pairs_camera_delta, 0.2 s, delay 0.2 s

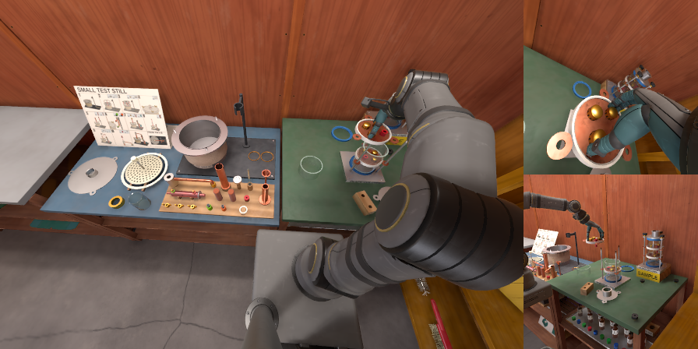R 361 -150 558, -1 53 85, 55 -71 45, 67, tips 13 -2 105, 18 77 106, 3 78 105. Base. Camera 667, 0 -54 -84

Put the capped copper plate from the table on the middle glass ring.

position x=+85 y=-19 z=+24 rotation rx=+0.0 ry=-0.1 rz=-1.1 grip=-15 thumb thumb_x=+0 thumb_y=+18 thumb_z=+1 index index_x=-2 index_y=-11 index_z=+0 middle middle_x=+1 middle_y=-9 middle_z=-1 | base forward=+0 left=+0 turn_left=+0.0
